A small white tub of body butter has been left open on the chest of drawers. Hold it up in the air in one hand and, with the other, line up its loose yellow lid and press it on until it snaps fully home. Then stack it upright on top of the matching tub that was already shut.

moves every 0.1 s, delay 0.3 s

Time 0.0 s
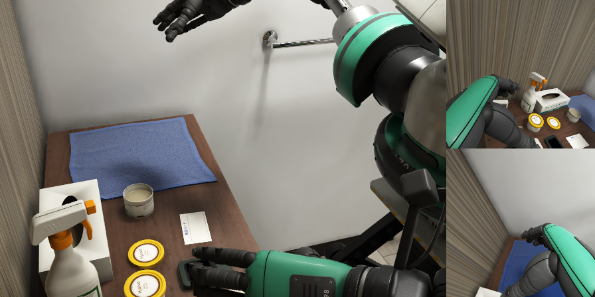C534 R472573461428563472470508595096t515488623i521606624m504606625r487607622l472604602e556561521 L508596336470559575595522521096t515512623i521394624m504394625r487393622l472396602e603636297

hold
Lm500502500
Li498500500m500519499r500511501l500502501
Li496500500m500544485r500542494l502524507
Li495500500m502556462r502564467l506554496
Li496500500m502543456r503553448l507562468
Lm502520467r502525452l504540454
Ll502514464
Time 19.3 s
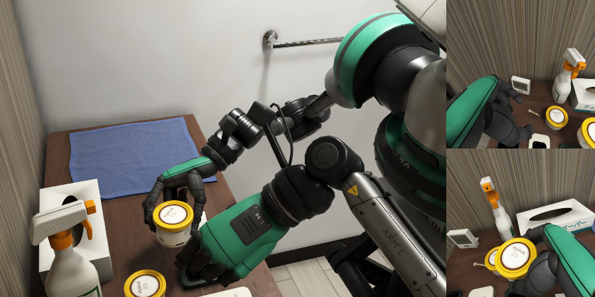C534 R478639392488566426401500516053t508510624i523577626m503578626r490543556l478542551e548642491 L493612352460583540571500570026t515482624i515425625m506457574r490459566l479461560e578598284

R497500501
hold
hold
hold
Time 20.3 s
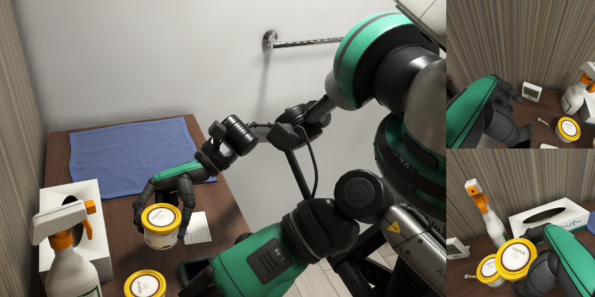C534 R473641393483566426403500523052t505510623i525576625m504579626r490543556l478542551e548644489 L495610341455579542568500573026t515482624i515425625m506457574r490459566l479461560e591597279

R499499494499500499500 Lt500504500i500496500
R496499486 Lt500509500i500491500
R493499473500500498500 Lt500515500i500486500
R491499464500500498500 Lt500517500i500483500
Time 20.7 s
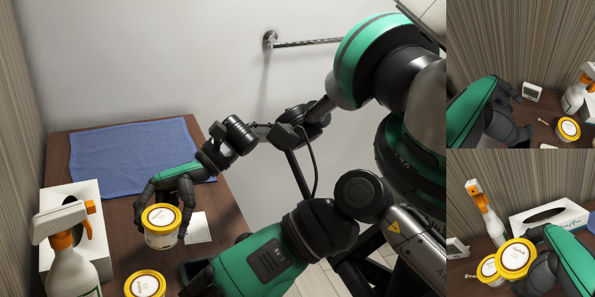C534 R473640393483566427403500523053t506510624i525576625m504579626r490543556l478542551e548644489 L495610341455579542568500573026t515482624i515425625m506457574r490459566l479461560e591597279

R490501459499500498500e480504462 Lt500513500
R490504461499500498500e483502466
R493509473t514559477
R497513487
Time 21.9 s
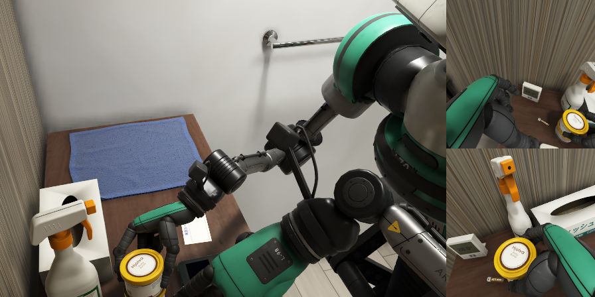C534 R468647371486565425403505523053t509509624i525576625m504578626r490543556l478542551e541648469 L495610341455579542568500573057t515503625i515404625m506457574r490459566l479461560e590597279

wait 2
Rt505533494i497485497m501484496
Rt499500500i500499500m500499500
Rt500499500i500501500m500501500
Rt500499500i501502500m499502500
Rt501500500i500502500m499502500
Rt501499500i500503500m500502500
Rt504495500i499507500m501507500r500500503l500499501
Rt506493500i499512500m502512500r500499504l501497503
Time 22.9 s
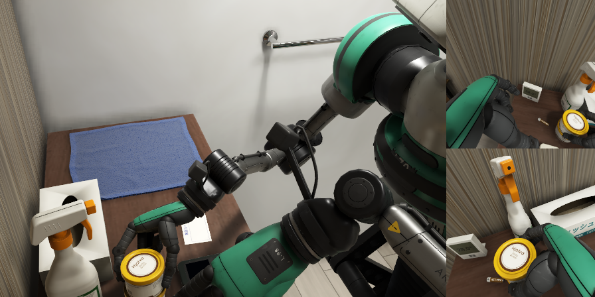C534 R468647371486565425403504523058t508506624i525578626m504580626r490543556l478542551e541648469 L495610341455579542568500573057t515503625i515404625m506457574r490459566l479461560e590597279

Rt505492500i499516500m502516500r500497505l501498505
R500500500t503492500i499514500m501515499r500498506l500499503
Rt501495500i499508499m501508499r500500504l500500502
Rt501498500m500502499r500501503l500500502
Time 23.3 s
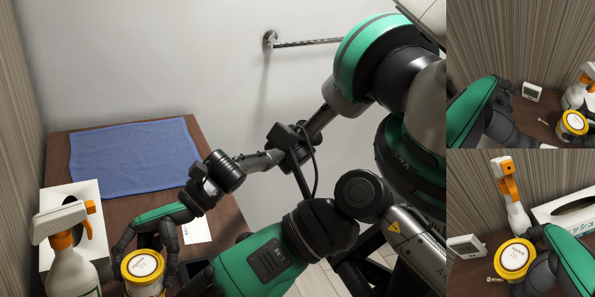C534 R468647371486565425403505523069t512502624i525585626m505587626r490542558l478541552e541648469 L495610341455579542568500573057t515503625i515404625m506457574r490459566l479461560e590597279

R501497503m500498500r500500502
R502491508m500498500
R504482517501501500500r500499501l500500502
R506473526503502500500r500500501
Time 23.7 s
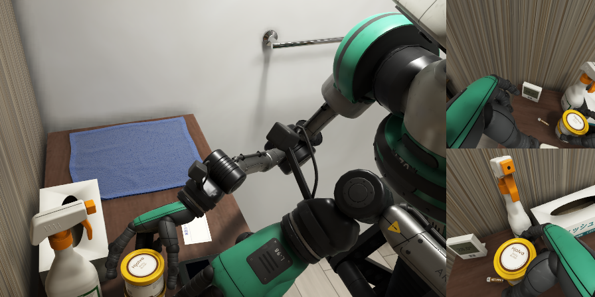C534 R468647371486565425403505523090t515495624i524598625m506600625r490541564l478539556e541648469 L495610341455579542568500573057t515503625i515404625m506457574r490459566l479461560e590597279

R509468532506504500500r500500501e493490517
R510466535509506501500l501500501
R510471532509507501500
R508480524506505500500
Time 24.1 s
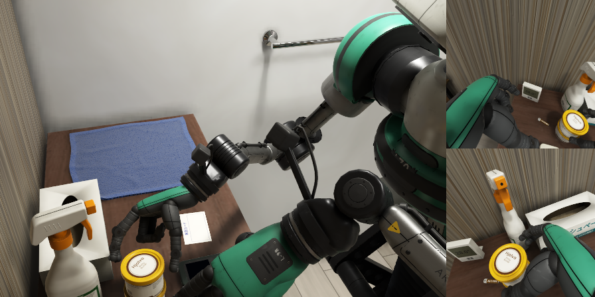C534 R469641378485566427403504524088t515495624i523598625m506598625r490540565l478539559e540647473 L495610341455579542568500573057t515503625i515404625m506457574r490459566l479461560e590597279

R504488513503502500500
R501494505502501500500
hold
hold
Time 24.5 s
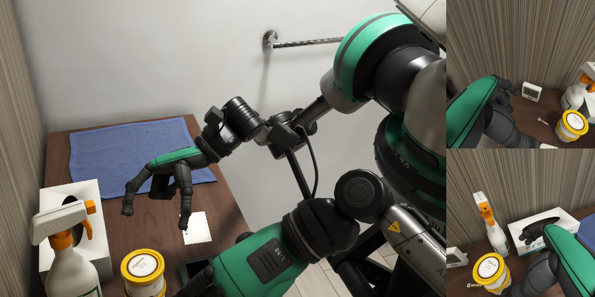C534 R473629391478573436405500532088t515495624i523598625m506598625r490540566l479539559e537643477 L495610341455579542568500573057t515503625i515404625m506457574r490459566l479461560e591597279

hold
hold
hold
hold
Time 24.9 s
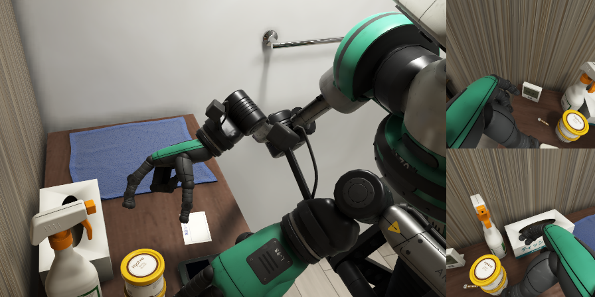C534 R473628392477574437406500533088t515495624i523598625m506598625r490540566l479539559e536642477 L495610341455579542568500573057t515503625i515404625m506457574r490459566l479461560e591597279

hold
hold
hold
hold
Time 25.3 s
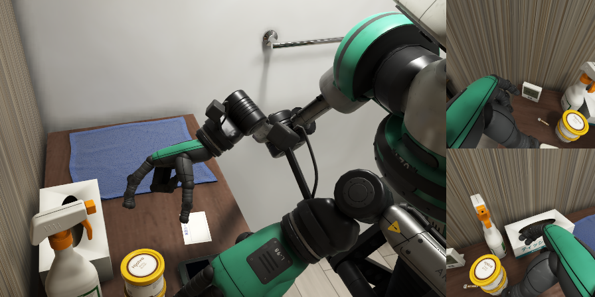C534 R473628392478574437406500533088t515495624i523598625m506598625r490540566l479539559e536642477 L495610341455579542568500573057t515503625i515404625m506457574r490459566l479461560e591597279

hold
hold
hold
hold
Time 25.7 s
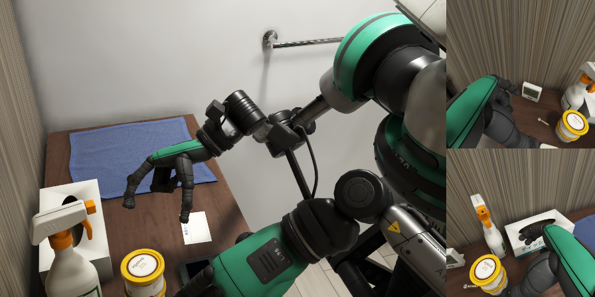C534 R473628392478574437406500533088t515495624i523598625m506598625r490540566l479539559e536642477 L495610341455579542568500573057t515503625i515404625m506457574r490459566l479461560e591597279

done
